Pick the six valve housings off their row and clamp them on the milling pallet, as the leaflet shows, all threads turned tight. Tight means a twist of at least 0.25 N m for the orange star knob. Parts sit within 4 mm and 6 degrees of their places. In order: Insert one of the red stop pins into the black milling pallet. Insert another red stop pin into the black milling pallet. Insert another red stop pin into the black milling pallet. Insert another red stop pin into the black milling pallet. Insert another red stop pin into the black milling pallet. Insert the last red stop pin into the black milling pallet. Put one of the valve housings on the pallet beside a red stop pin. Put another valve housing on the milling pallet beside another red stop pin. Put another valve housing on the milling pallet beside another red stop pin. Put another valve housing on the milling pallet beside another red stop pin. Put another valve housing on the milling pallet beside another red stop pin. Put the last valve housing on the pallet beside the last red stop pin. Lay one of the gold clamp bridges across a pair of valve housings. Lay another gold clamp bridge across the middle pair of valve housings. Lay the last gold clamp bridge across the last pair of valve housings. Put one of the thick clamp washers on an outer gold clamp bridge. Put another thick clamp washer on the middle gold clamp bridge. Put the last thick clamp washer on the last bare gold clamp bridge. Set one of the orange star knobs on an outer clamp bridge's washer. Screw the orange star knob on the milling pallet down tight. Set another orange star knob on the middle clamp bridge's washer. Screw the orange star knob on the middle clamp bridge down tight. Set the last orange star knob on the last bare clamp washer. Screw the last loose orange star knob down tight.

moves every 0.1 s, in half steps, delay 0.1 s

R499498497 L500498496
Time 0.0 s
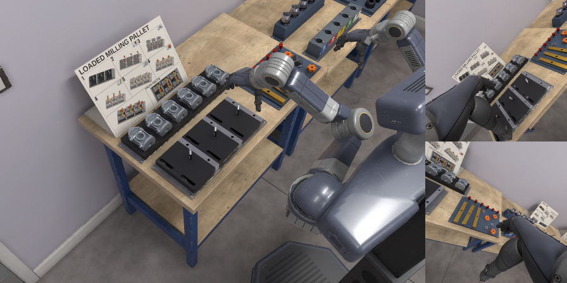C554 R631736518500600500444500583096t515488623i521606624m504606625r487607622l472604602e700735472 L534722456500600500556500417096t515512623i521394624m504394625r487393622l472396602e606715421

R499492497 L500494496
R500480496e500482500 L499482497e500482500
R500468496e501470498 L499470497e500470500
R500468496e501470498 L500468496e500470500
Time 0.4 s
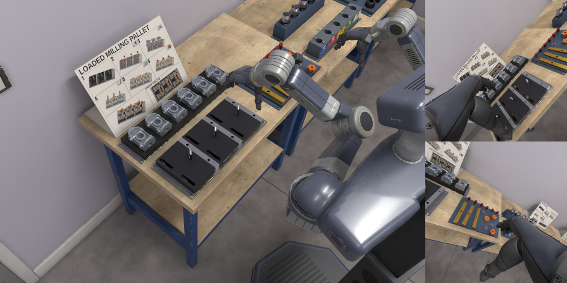C554 R631733518500600500444500583096t515488623i521606624m504606625r487607622l472604602e700733472 L534719456500600500556500417096t515512623i521394624m504394625r487393622l472396602e606713421

R500482496 L500482496e500482500
hold
hold
hold
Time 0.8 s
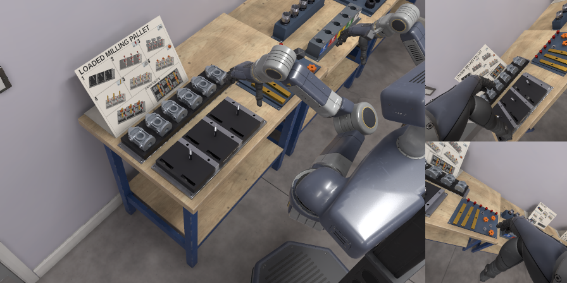C554 R631730518500600500444500583096t515488623i521606624m504606625r487607622l472604602e700729472 L534716456500600500556500417096t515512623i521394624m504394625r487393622l472396602e606709421

hold
hold
B503501505
B511503517
L496500498 B521506534
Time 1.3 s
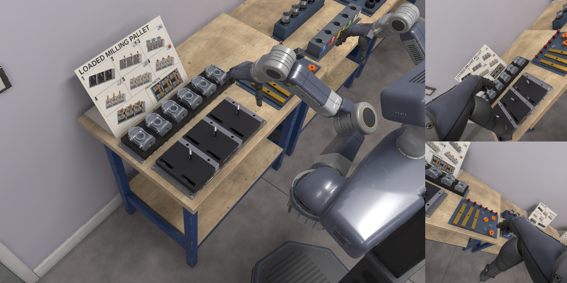C554 R630730518500600500444500583096t515488623i521606624m504606625r487607622l472604602e699729473 L533716455500600500556500417096t515512623i521394624m504394625r487393622l472396602e606709421

B530509549
B537511559
B541513565
B541513566
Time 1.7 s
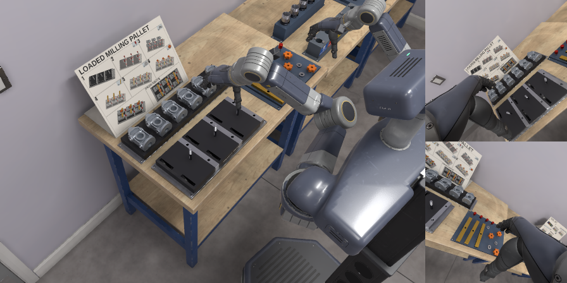C554 R600730526500600500433500574096t515488623i521606624m504606625r487607622l472604602e674729490 L512716451500600500567500426096t515512623i521394624m504394625r487393622l472396602e589709426

B539512563
B533510555
B526508542
B516505526
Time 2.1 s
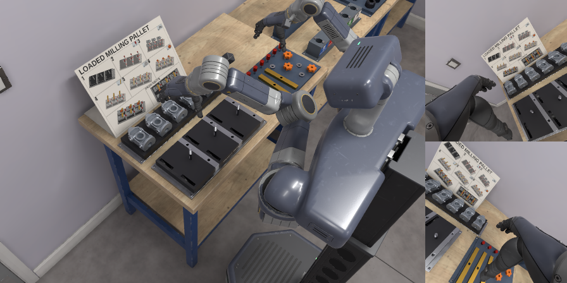C554 R556730529500600500420501560096t515488623i521606624m504606625r487607622l472604602e637729508 L484716439500600500580500440096t515512623i521394624m504394625r487393622l472396602e565709429

B506502510
hold
hold
hold
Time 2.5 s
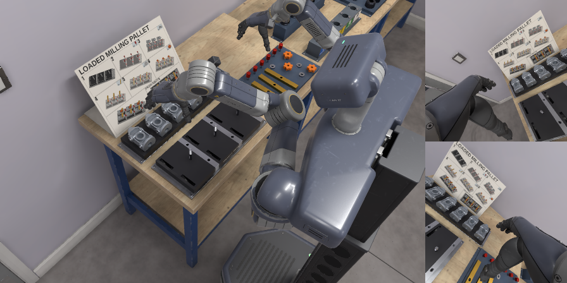C554 R546730529500600500418500557096t515488623i521606624m504606625r487607622l472604602e627729511 L478716435500600500582500443096t515512623i521394624m504394625r487393622l472396602e559709429

hold
hold
hold
hold
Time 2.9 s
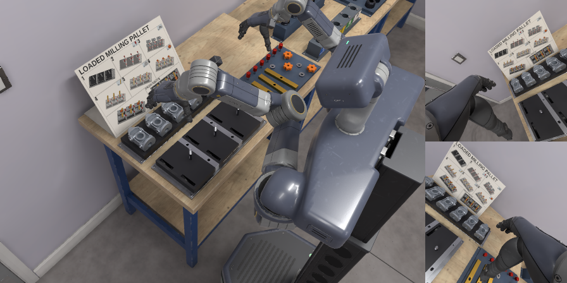C554 R546730529500600500418500557096t515488623i521606624m504606625r487607622l472604602e627729512 L478716435500600500582500443096t515512623i521394624m504394625r487393622l472396602e559709429

hold
hold
hold
Ri499500500m500491500r500498500
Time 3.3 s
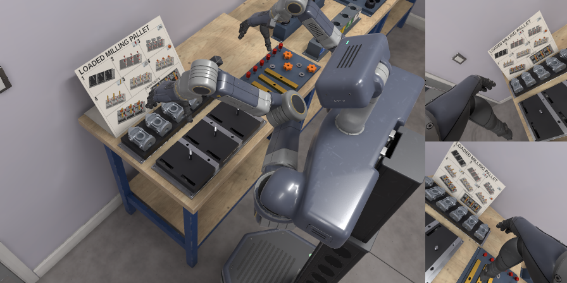C554 R546730529500600500418500557096t515488623i521606624m504606625r487607622l472604602e627729512 L479716435500600500582500443096t515512623i521394624m504394625r487393622l472396602e559709429

Ri497500500m500470494r500475500l501490505
Ri495500500m501448474r501445484l504460505
Ri495500500m502451454r502442458l507438483
Rm502472458r502464448l506450456
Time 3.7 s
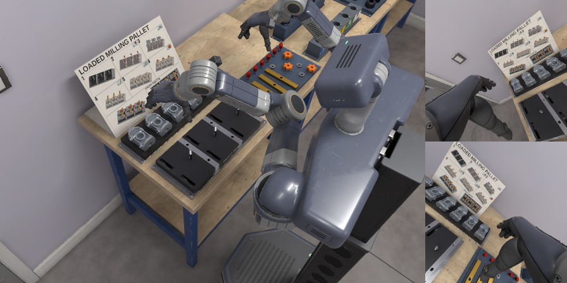C554 R546730529500600500418500557086t515488623i518605624m504572617r488576620l473588609e627729512 L478716435500600500582500443096t515512623i521394624m504394625r487393622l472396602e559709429

Rr501489463l503478457
Rr501499485l500499478
Rl500500494
Rr500500499l501500498
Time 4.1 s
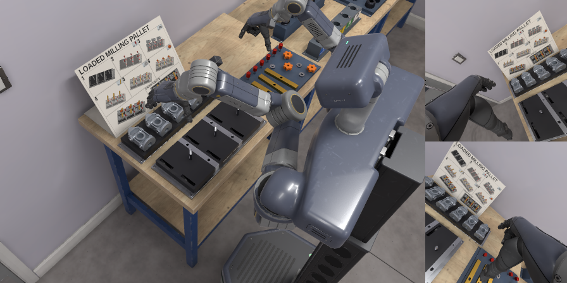C554 R546730529500600500418500557072t515488623i515605624m506544575r490540567l479539564e627729512 L478716435500600500582500443096t515512623i521394624m504394625r487393622l472396602e559709429

Rl501500498
hold
Rl500500498
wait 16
L498498495
L494494493504496502500
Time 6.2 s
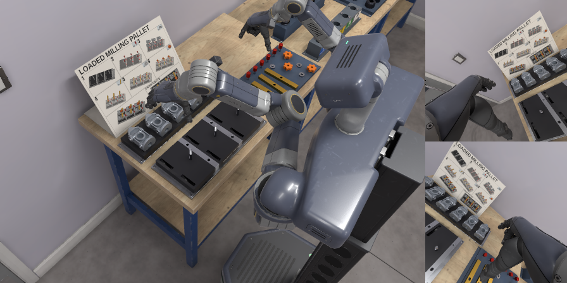C554 R546730529500600500418500557072t515488623i515605624m506544575r490540566l479539560e627729512 L478716435500600500582500443096t515512623i521394624m504394625r487393622l472396602e559709429

L488488488507490503500e486508503
L480480480510486507500e474514504
L474474475512482507500e467518505
L471468472516476509500e463520504
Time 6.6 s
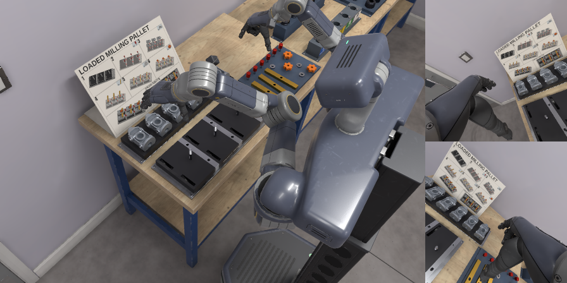C554 R546730529500600500418500557072t515488623i515605624m506544575r490540566l479539560e627729512 L475713433496600506586506450096t515512623i521394624m504394625r487393622l472396602e556710430

L467462466521472511500e455522502
L465454461524472515500e447524501
L464448458525470517500e440526498
L465444454528468521500e433530493
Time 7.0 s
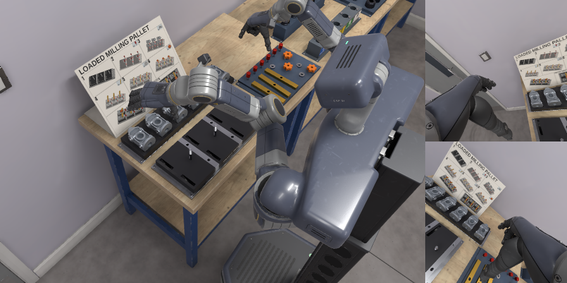C554 R546730529500600500418500557072t515488623i515605624m506544575r490540566l479539560e627729512 L467704427484597520593521471096t515512623i521394624m504394625r487393622l472396602e546714430

L469440452529468523500e429534489
L473436451530470526500e420540483
L481434453531472529500e415540474
L490434457530476531500e414542467
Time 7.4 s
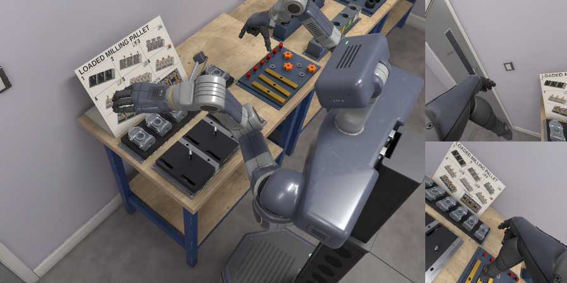C554 R546730529500600500418500557072t515488623i515605624m506544575r490540566l479539560e627729512 L459690418461586534591541501096t515512623i521394624m504394625r487393622l472396602e530721428

L499438462530480532500e415544459
L506446470528486532500e412542447
L515454480523492532500e412542436
L519468491520496530500e420546428
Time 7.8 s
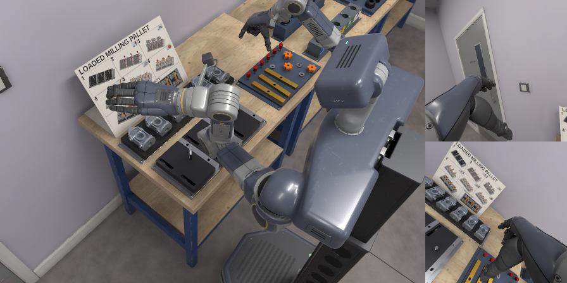C554 R546730529500600500418500557072t515488623i515605624m506544575r490540566l479539560e627729512 L458676411437565543577559523096t515512623i521394624m504394625r487393622l472396602e511730419

L522484505517502527500e428546421
L516494524508510521500e431538413
L497498547497520516500e433526408
L477502558486524512500e438512408
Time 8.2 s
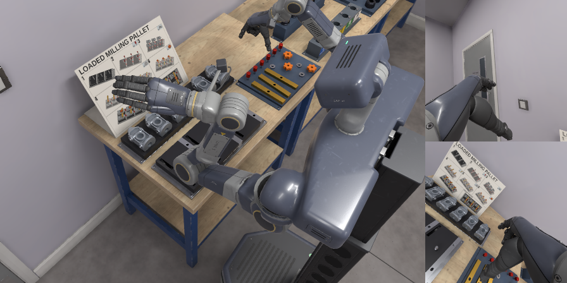C554 R546730529500600500418500557072t515488623i515605624m506544575r490540566l479539560e627729511 L462672415428548550566571526096t515512623i521394624m504394625r487393622l472396602e494739402

L467512542477520508500e443500406
L464518513468514504500e443488399
L464524489462508501500e449480395
L461532474461506500500e462478392
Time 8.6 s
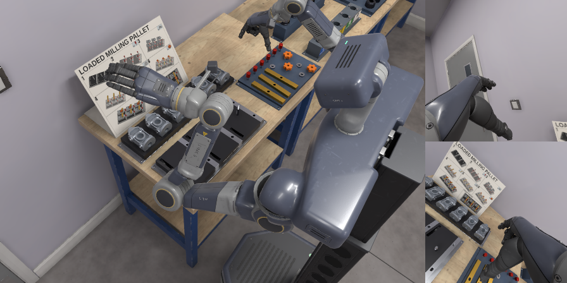C554 R546730529500600500418500557072t515488623i515605624m506544575r490540566l479539560e627729511 L454676423432555548564577503096t515512623i521394624m504394625r487393622l472396602e481739381

L458542467460504496500e471480390
L457550458461502490500e480478389
L458558451462500486500e491476389
L464564443464498482500e500476393
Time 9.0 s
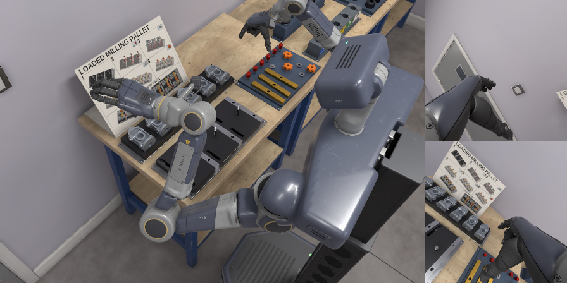C554 R546730529500600500418500557072t515488623i515605624m506544575r490540566l479539560e627729511 L445687415436570531568571479096t515512623i521394624m504394625r487393622l472396602e474734358

L468568434468498478500e510478396
L473570427472496475500e518478397
L477570422473496473500e525478402
L485568419475494472500e530478411
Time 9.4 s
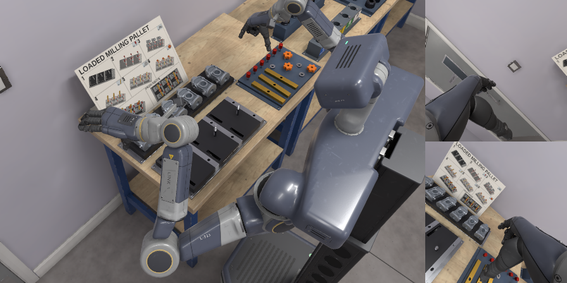C554 R546730529500600500418500557072t515488623i515605624m506544575r490540566l479539560e627729511 L439703400449585510579551466096t515512623i521394624m504394625r487393622l472396602e476729334

L493566416480494470500e537478416
L499562417483492469500e539480421
L504558419487492470500e541480431
L509552423490492472500e544480438
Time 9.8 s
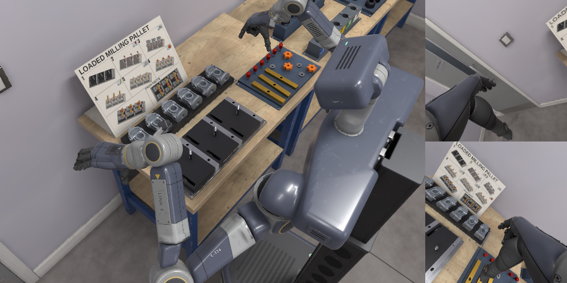C554 R546730528500600500418500557072t515488623i515605624m506544575r490540566l479539560e627729512 L438718381469595495590527464096t515512623i521394624m504394625r487393622l472396602e484725315

L514548428492490473500e543484447
L518542434493492475500e539486456
L520538439495492476500e536488461
L520530448498492480500e534488467
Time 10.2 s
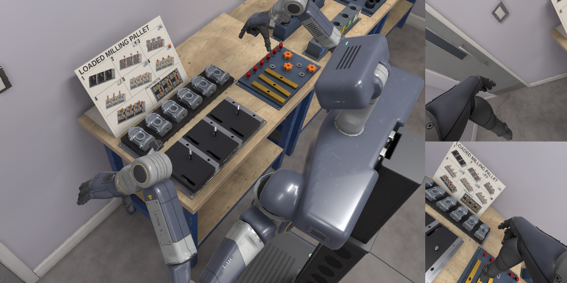C554 R546730528500600500418500557072t515488623i515605624m506544575r490540566l479539560e627729511 L441729366489599488595506469096t515512623i521394624m504394625r487393622l472396602e493722302

L519526456499492482500e532486470
L519520462500494485500e527486479
L515516470501496487500e523492482
L512512477500496491500e513496490
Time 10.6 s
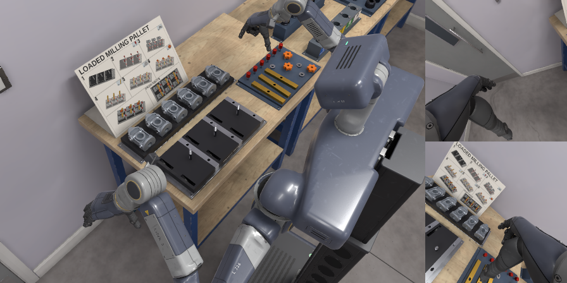C554 R546730528500600500418500557072t515488623i515605624m506544575r490540566l479539560e627729512 L445735357503599487596493474096t515512623i521394624m504394625r487393622l472396602e501719296

L508506486e506498496
L505502493501498498500e503498499
L503500497501500498500e500498500
Le501498498
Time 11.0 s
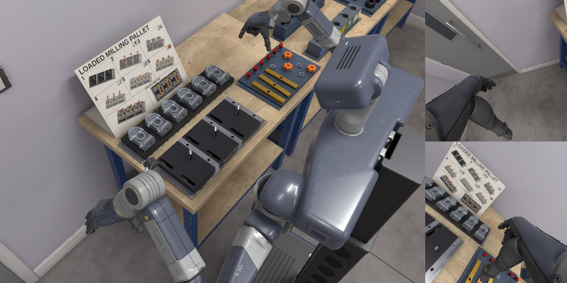C554 R546730529500600500418500557072t515488623i515605624m506544575r490540566l479539560e627729512 L447736354507599487597490476096t515512623i521394624m504394625r487393622l472396602e503719294

hold
hold
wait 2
L504498500
hold
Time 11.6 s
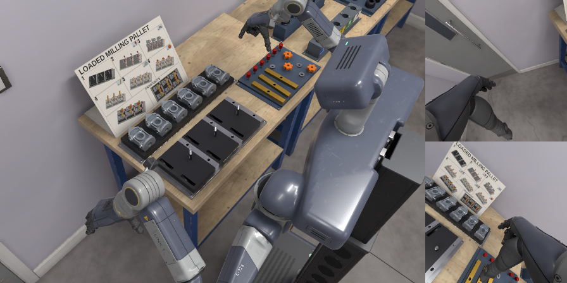C554 R546730528500600500418500557072t515488623i515605624m506544575r490540566l479539560e627729512 L447736354507599487596490476096t515512623i521394624m504394625r487393622l472396602e504718293

L503498499
hold
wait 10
R502510505500504500500t500502501i500494502
R503522512500508500500t500510502i500484502
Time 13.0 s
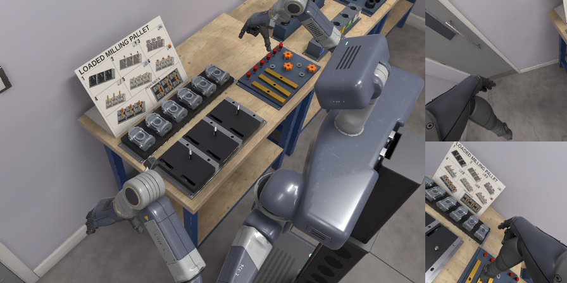C554 R546730529500600500418500557072t515488623i515605624m506544575r490540566l479539560e627729512 L447736354507599487596490476096t515512623i521394624m504394625r487393622l472396602e504718293

R505534519500510500500t500512501i500484501
R505542524500514500500t500513501i500489500
R507552529500518500500i500490500
R506556531502518501500i500489500
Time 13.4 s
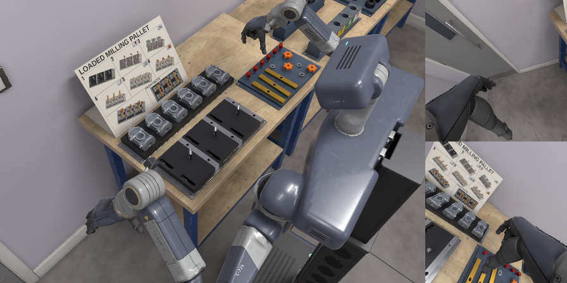C554 R546739533500600499423501564048t515502627i515587626m506544575r490540566l479539560e628733510 L447736354507599487596490476096t515512623i521394624m504394625r487393622l472396602e504718293

R507560534502518501500t500503498i500490500e512532483
R507562534502520501500t500507499i500495500e510530482
R506564531500520500500t500510500i500496500e505532483
R506564531500518500500t500511500e501532483
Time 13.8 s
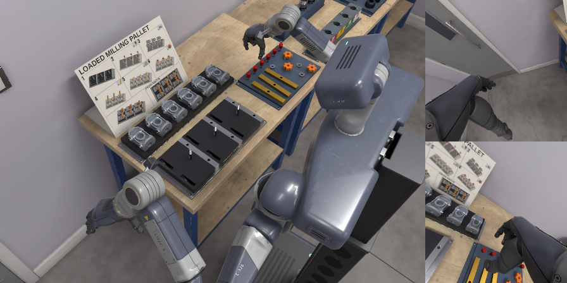C554 R547752541500600500434500575036t515509624i515576626m506544575r490540566l479539560e630741506 L447736354507599487596490476096t515512623i521394624m504394625r487393622l472396602e504718293

R506564531502518501500t500503500i500494499m500500499l500501499e501532483
R505564528502518501500t501515498i502482496m500500497r500500498l500501498
R505564528500518500500t500504500i500501500m499500500r501500500l500500499
R504564530500516500500t501513498i501493499m500500499r500500499
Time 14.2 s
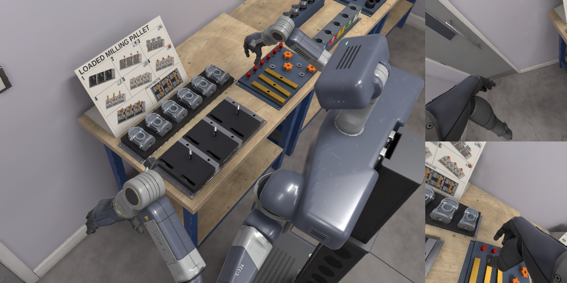C554 R548767548500600500444500583017t516521624i516564624m506544573r490540565l478539559e630748502 L447736354507599487596490476096t515512623i521394624m504394625r487393622l472396602e504718293

R505562528502516501500t499497501i499510502m500500502r500500501l501500501
R506558527502516501500m500500501e495520487
R504552521501514498500
R504544515500510500500
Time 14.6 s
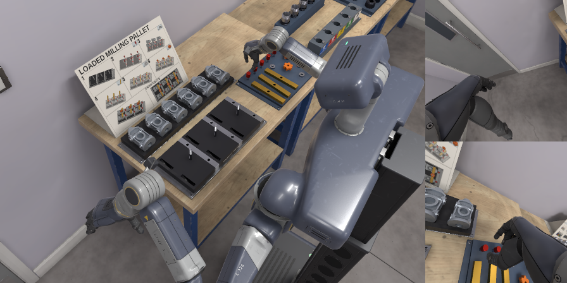C554 R549780554500600500455500589022t515521625i515573626m506544574r490540566l479539560e629754499 L447736354507599487596490476096t515512623i521394624m504394625r487393622l472396602e504718293

R503532508502504501500
R503522503502502501500
R501510498
hold
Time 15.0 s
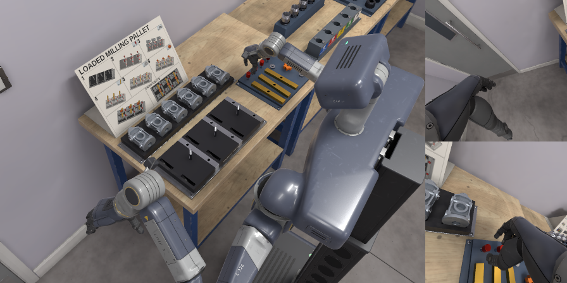C554 R549787556500600500458500591024t515520625i515574626m506544574r490540566l479539560e628757497 L447736354507599487596490476096t515512623i521394624m504394625r487393622l472396602e504718293

R503500499
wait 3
R503498499
R503496499
hold
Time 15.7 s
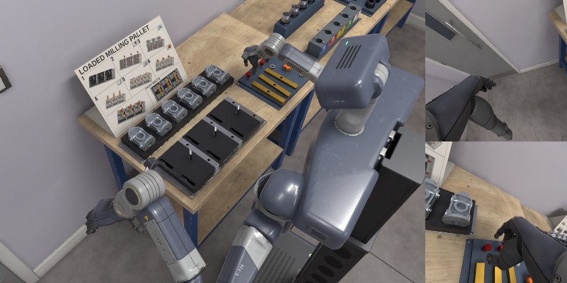C554 R549787556500600500458500591024t515520625i515574626m506544574r490540566l479539560e628757497 L447736354507599487596490476096t515512623i521394624m504394625r487393622l472396602e504718293

hold
hold
R501510498t500508500i500494500
R501522498
R501530498t500507500i500493500
